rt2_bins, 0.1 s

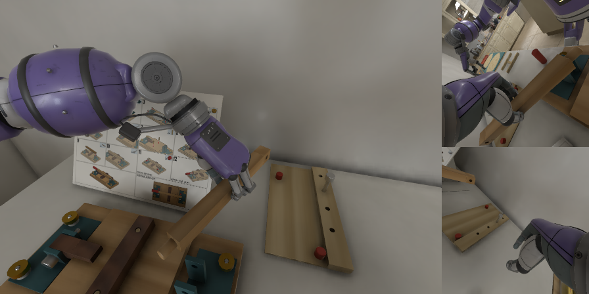R 440 -299 183, 0 0 -100, 97 26 0, 17, tips 15 24 125, 15 69 126, 6 43 74, -10 40 66. L 438 74 156, 25 -11 -96, 41 91 0, 23, tips 15 -27 124, 23 -65 125, 7 -65 125, -10 -43 55. Base. Camera 179 22 444, 78 20 -59, 25 -97 0

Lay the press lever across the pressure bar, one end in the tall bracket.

0 128 128 128 128 128 128 209 128 128 128 128 128 128 128 128 128 128 128 128 118 131 130 128 128 107 233 128 128 128 128 128 128 128 128 128 128 128 128 128 128 128
